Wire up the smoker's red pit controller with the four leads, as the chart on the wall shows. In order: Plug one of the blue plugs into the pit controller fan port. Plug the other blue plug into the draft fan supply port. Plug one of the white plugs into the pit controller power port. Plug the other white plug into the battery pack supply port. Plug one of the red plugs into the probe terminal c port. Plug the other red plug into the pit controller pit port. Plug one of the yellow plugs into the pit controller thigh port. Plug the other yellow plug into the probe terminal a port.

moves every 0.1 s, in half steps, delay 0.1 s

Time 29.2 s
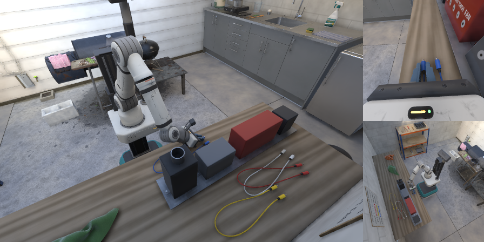C544 R516675391567562541552500415011e440563410

R514422509500504500500
R535408519501510499500
R560414531501518499500
R577428540500524497500
R588440546502528496500
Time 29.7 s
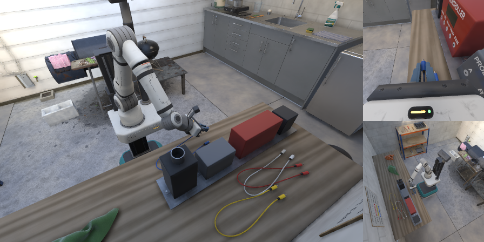C544 R527654397572561533542500409011e433556424

R591446549500530494500
R592450551500530494500
R592452551500530494500
R592452551500530494500
R592454551500530494500
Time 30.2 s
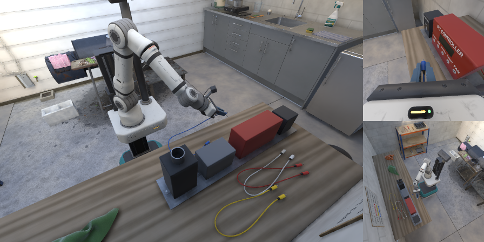C544 R551641409580558513517499401011e434554435

R593452549502530493500
R593452549502532493500
R595454548502532493500
R593458547500534492500
R592468539500536492500
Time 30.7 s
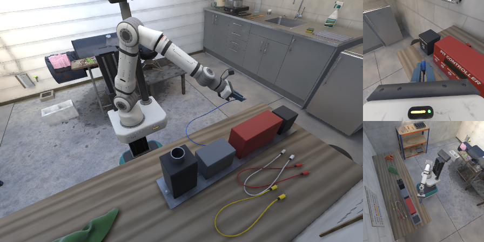C544 R575630422584553490488500401011e443556442

R584484528500536492500
R566522503502536496500
R546560479501536501500
R520586460504536507500
R494592450504534507500
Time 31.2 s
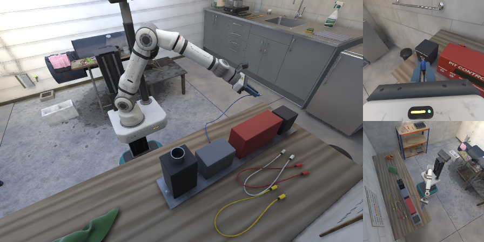C544 R589636422579552467461502408011e461565446

R461582444504534507500
R432568443503534509500
R410550448503534509500
R400536452504534507500
R395528453503532506500
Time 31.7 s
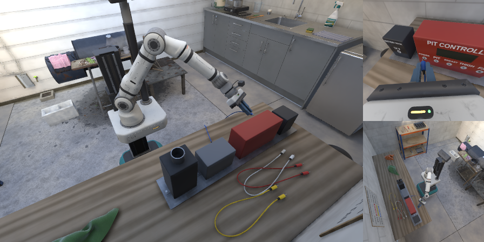C544 R572654408560559446433501426011e461565445

R392524453501532504500
R394522452501530504500
R398524450503530503500
R417526447503526503500
R442530447501520501500
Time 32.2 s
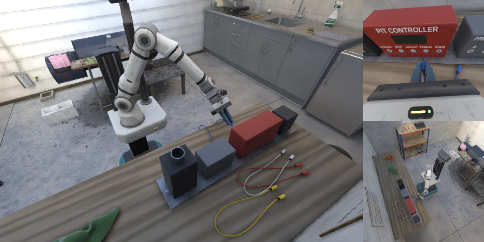C544 R547660396544561434416501446011e453561443

R476526454500512503500
R501520466
R508512482
hold
hold
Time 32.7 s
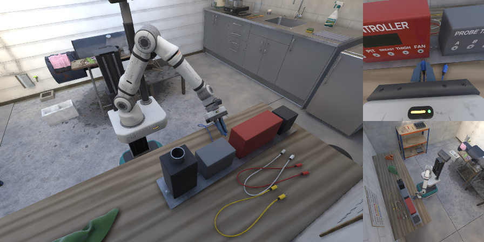C544 R544665388539562432413500450011e456563440

hold
hold
R507494499
R514488495
R517490489
R513494485
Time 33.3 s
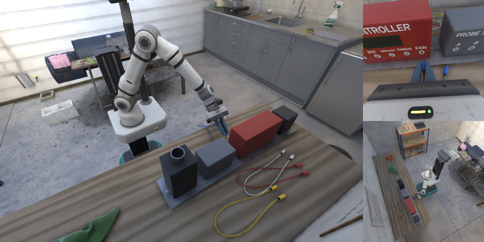C544 R546664388539562432413500450011e457563439

R509498483
R508500485
R509500486
R509500486
R509500486
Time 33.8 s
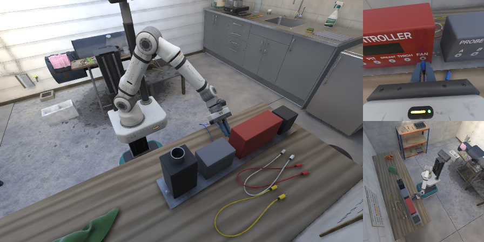C544 R549663384539562432413500450011e458564438

R509498486
R509498483499500499500
R509498483
hold
hold
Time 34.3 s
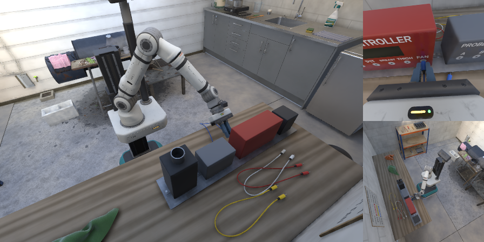C544 R550664382539562432413500450011e459565437

hold
hold
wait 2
R506498489
R507498487
hold
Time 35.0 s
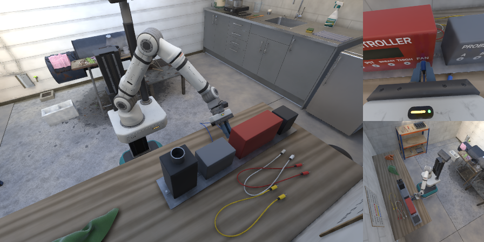C544 R550664382539562432413500450011e459565437

hold
R504498493
R500498497
R499498501
R496498504
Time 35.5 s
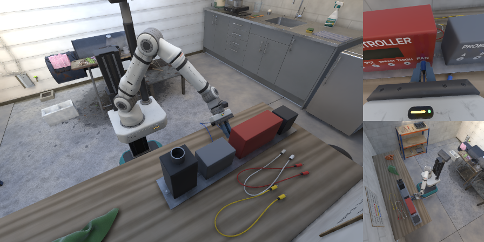C544 R550664382539562432414500450011e459565437

hold
hold
R497498506500500500521
hold
hold
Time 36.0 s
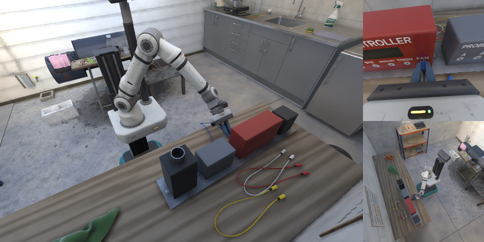C544 R550664382540561432414500450014e459565437

R499498501
hold
hold
hold
hold
R497480506
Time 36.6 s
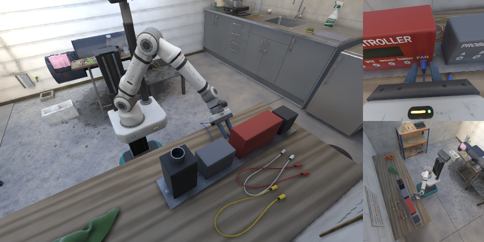C544 R549663382540561432414500450032e459565437

R490460512500502500500
R471446519503514500500
R453450523506528500500
R442474517508544503500
R435504507511554503500
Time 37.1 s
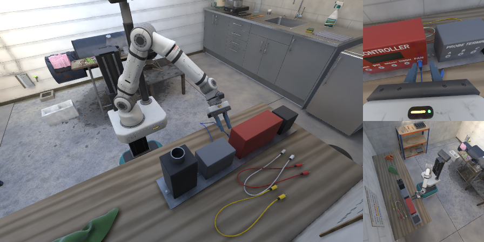C544 R541653386527564428406501466032e451560441

R439524500511554503500
R445526500508550503500
R458520499506538503500
R472514499504528502500
R483508500
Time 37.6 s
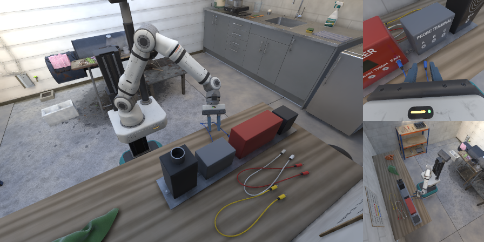C544 R529658387498569428400500503032e456562441

R493502501501506501500
hold
R501500499
R500502497
R502516490499498499500
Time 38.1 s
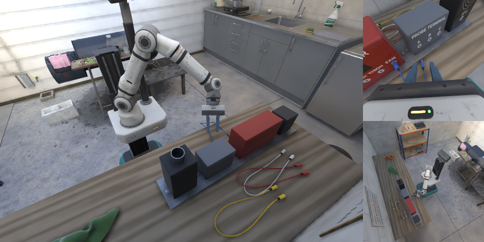C544 R528659387496570428400500506032e456563441

R502532482500496500500
R505548473500496500500
R506554472500496500500
R505552482
R500542492
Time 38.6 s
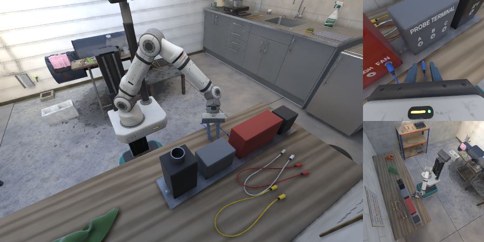C544 R529670381498570428400500503032e462567437

R500530500
R500522500
R501516501
R500512500
hold
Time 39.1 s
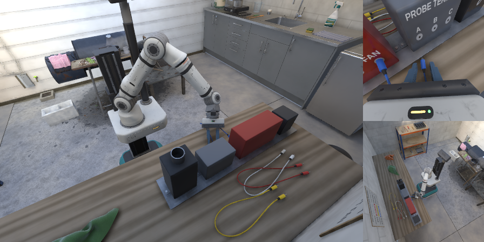C544 R529676381498569428400500503032e465569437

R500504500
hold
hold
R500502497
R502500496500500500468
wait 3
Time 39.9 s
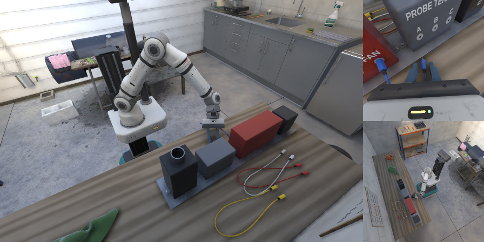C544 R529676380498569428400500503020e466569436

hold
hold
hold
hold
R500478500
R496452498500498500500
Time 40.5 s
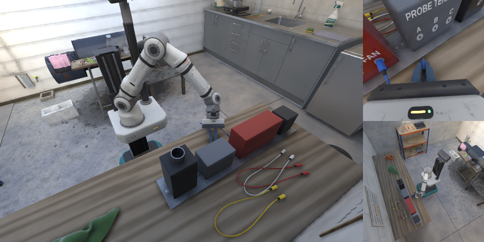C544 R529675380498569428400500503011e465569437

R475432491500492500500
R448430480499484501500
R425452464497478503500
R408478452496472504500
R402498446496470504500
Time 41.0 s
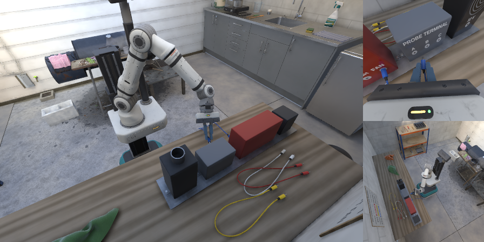C544 R515661374508568427401498487011e445558436

R400500446497472506500
R398502450497472508500
R400502452497472508500
R397502455497472508500
R397502455498474510500
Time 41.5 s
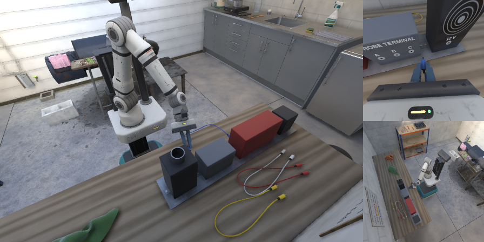C544 R492662362522567429407493465011e425552436

R406506459500478511500
R426512463500484511500
R463518466498490507500
R497520470500496503500
R509514480
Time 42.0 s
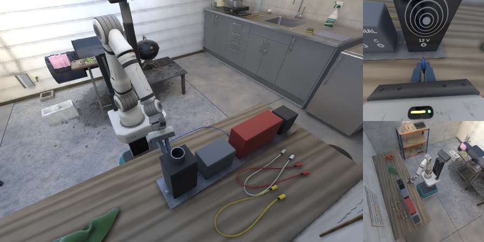C544 R474665352528569433414486450011e420551433

hold
hold
hold
hold
R505492485507502504500
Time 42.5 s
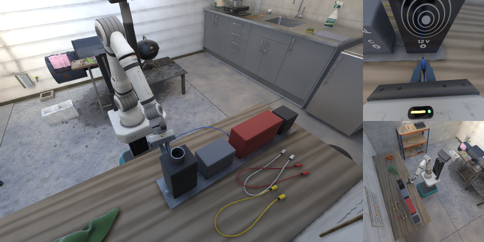C544 R475666351528569433414486451011e421551432

R512486472510502507500
R516488471510502505500
R513494479
R510498485
R507500487
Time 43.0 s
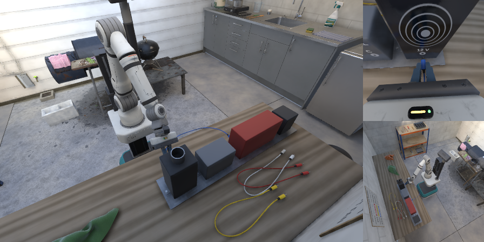C544 R477664345524573437414486451011e422552430

R509500486
R508498485
R508498485
R509498483
R510498482
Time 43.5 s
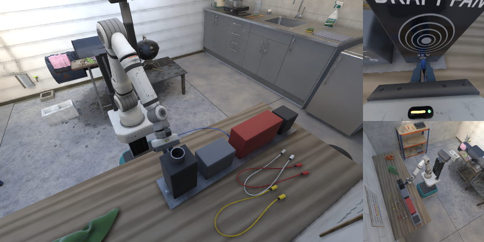C544 R479664343524574437414486451011e424553428

R512498481
hold
R507498487
hold
hold
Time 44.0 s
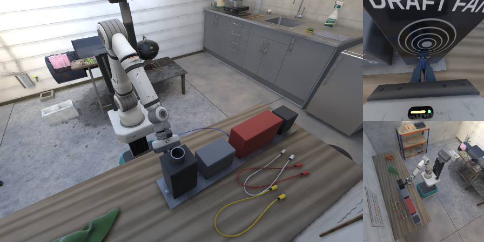C544 R480664341524574437414486451011e424553427

R504498493
R501498499
R499498501
R498498504
hold
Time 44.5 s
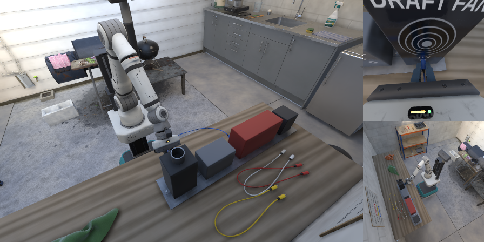C544 R480664341524573436414486451011e424553427

hold
R497498503500500500521
hold
hold
hold
hold
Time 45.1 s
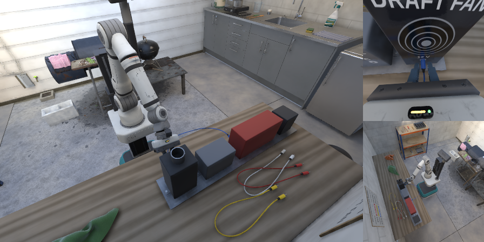C544 R479664342525573436414486451031e424553428

hold
R498490504
R494470511
R498448524497496500500
R513432543494488497500
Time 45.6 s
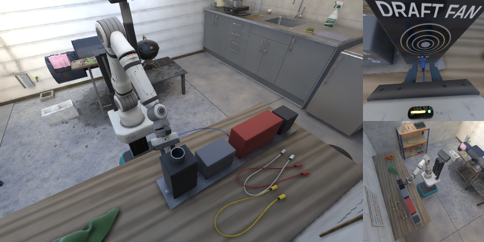C544 R479658344525573436414486450032e420551433

R538434555495478494500
R566448558493470493500
R586462551493466493500
R598468540496466493500
R600468527497466491500
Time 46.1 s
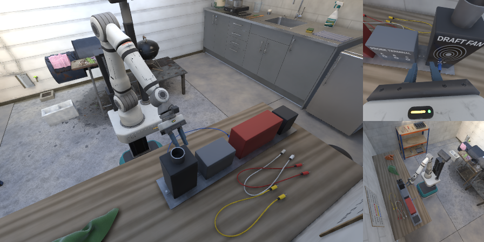C544 R499644358547567442430487429032e414550441

R603468516499464490500
R600472507500464492500
R595474501502464490500
R591474500503464492500
R588472502503466492500
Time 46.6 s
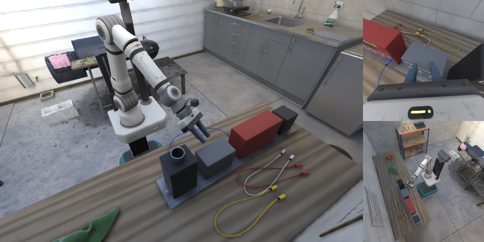C544 R521638359565563458452492413032e422551434

R583466507503468497500
R578458509503468503500
R562456507503474509500
R544462505504482510500
R525474504503490509500
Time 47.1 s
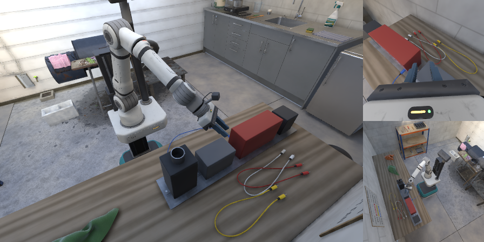C544 R539629361571566477475493403032e430554429

R511486500
hold
hold
hold
B503500500
B511500500
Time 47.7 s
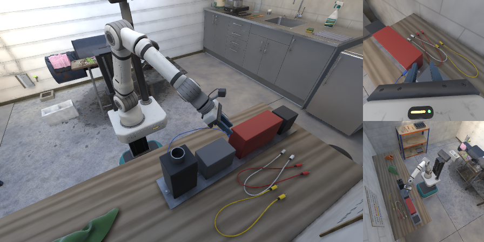C544 R540627361570568478477493403032e431554428

B522500500
B532500500
B539500500
B543500500
R500500500 B543500500
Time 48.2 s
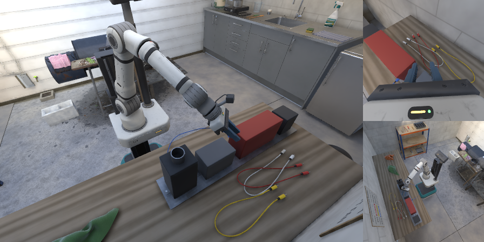C544 R549627346570568478477493403032e440554414

B539500500
B532500500
B523500500
hold
hold
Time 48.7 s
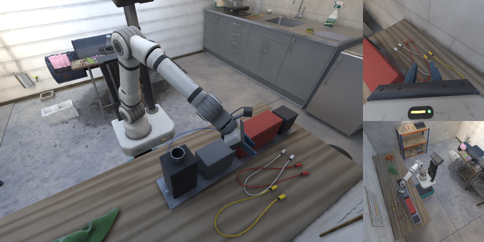C544 R556628334570568479477493403032e447554402

hold
hold
hold
hold
hold
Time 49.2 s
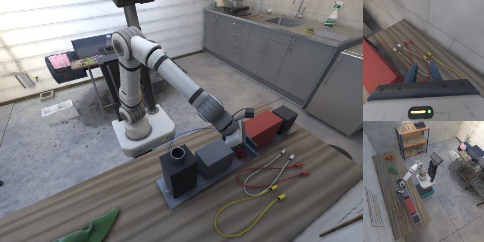C544 R556627334570568478477493403032e447554402

hold
R521508508500492500500
R546518514503484500500
R576534522503472500500
R594542530504464499500
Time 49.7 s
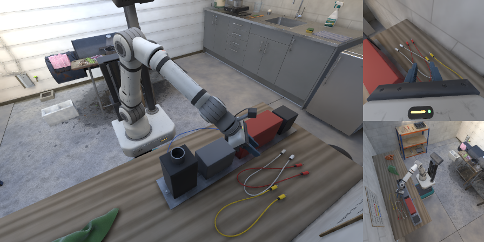C544 R562630336572568484484494401032e453557398

R601548534504460499500
R601550534506460497500
R598550534504460496500
R595550534506460495500
R592552537506460495500
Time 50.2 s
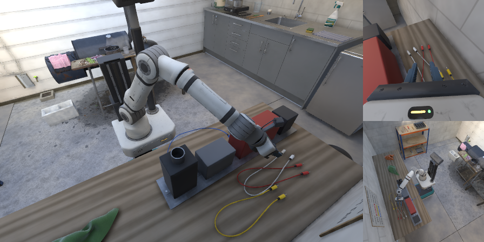C544 R587642344573567512519498402032e475572386

R588554538506460495500
R581552536504462493500
R571550535504466493500
R557540529503472494500
R540530522502480496500
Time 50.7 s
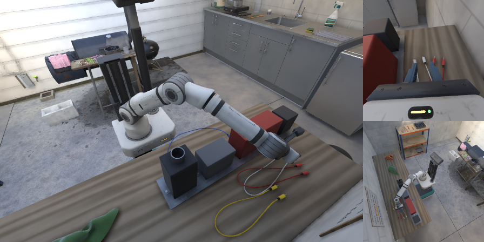C544 R608656353568563539550500413032e494595378

R521514513
R507504504501496499500
R500498500
hold
R501502501
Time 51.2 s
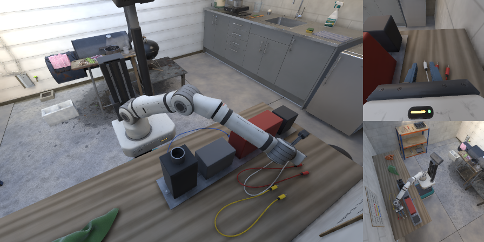C544 R612659355565561544556500417032e496600377

R511514506
R522532509500498500500
R534548515500494500500
R535554517500494500500
R525552512
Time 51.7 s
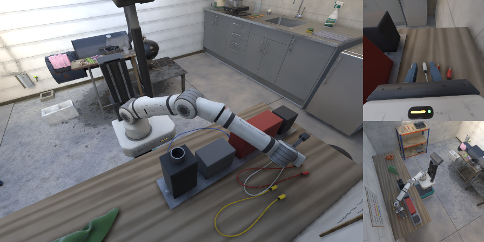C544 R617666357564562546558500418032e502610376

R511542506
R501530501
R500522500
R500516500
R500512500
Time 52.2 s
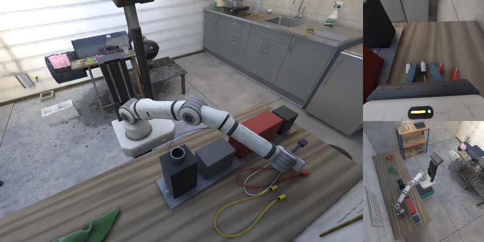C544 R620675359564561546558500419032e504614376

hold
hold
R497504500
R497502500
R494502500499500501468
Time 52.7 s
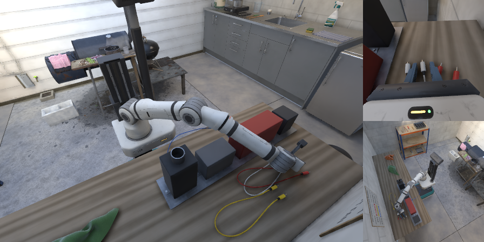C544 R620675359564561546558500419032e504614376

hold
R497502500
hold
hold
hold
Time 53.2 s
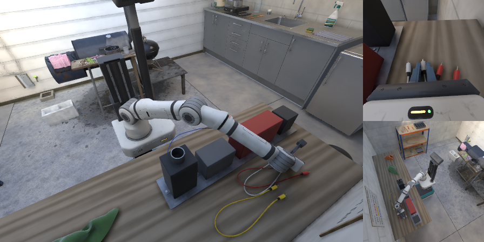C544 R619675359564562546558500419012e503614376

hold
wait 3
R500478500
R499454499
R483424485500504500500
R463412469500512500500
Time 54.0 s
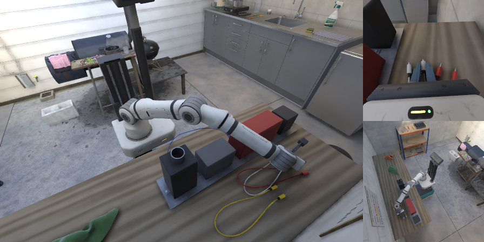C544 R619669358564562546558500419012e502609376

R435416449501520499500
R414434435501526499500
R402450431501530499500
R399456436500536497500
R406450462500544494500
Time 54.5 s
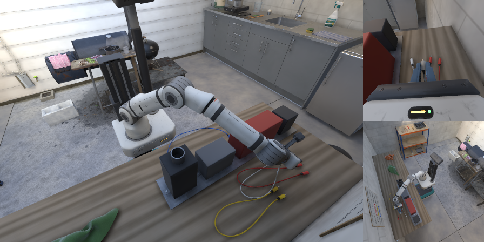C544 R597651342575560529536500407012e482583378

R422444494502550493500
R465440544500550492500
R508444584500546492500
R535450607502542493500
R545454609502538493500
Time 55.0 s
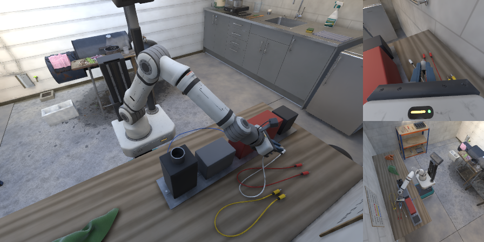C544 R589638351584554498498500400012e468564397

R549458608500534494500
R552466608500534494500
R552476610502534493500
R543482613500536492500
R528488617502536493500
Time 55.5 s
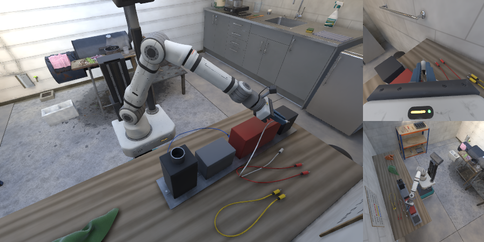C544 R603629382582549470464502407012e471562414

R508498619502538496500
R478514614504538502500
R453534608505540506500
R437556590507540510500
R431576573508542512500
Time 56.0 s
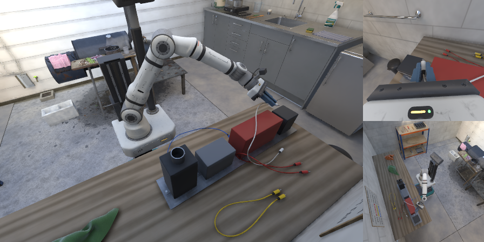C544 R596635411566552446434504425012e474564430

R436600546510542513500
R446614524507540513500
R465610500505532511500
R483592485505524509500
R501560475504514504500
